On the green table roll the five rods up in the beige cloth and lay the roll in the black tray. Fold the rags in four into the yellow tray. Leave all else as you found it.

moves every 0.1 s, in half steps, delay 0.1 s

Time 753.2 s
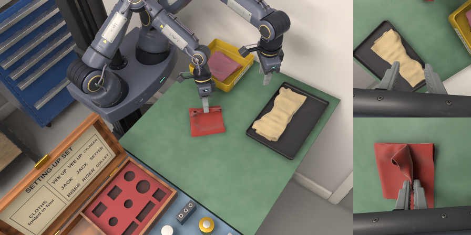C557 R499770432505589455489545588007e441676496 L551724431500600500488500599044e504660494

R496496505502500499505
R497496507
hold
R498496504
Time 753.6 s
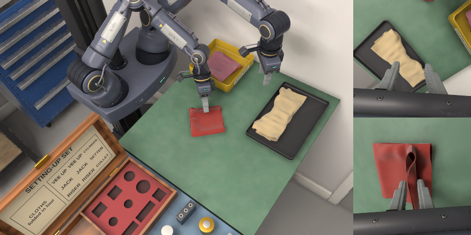C557 R499769433505590456489545589019e440676496 L551724431500600500488500599044e504660494

R498496504500500500505
hold
R497498502
hold
hold
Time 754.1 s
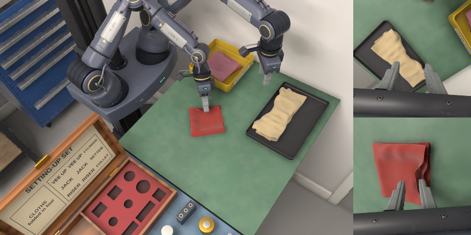C557 R499769433505589456489545589024e439676496 L551724431500600500488500599044e504660494

hold
R498500504503500501500
R496502509505500501500
R496502516507500500500
R495502522510500501500
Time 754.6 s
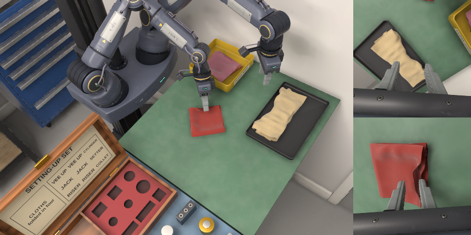C557 R498769435504591458489542590024e440675496 L551724431500600500488500599044e504660494

R495502526513500502500
R495500526514500501500
R494496525514500501500
R493488523517500501500
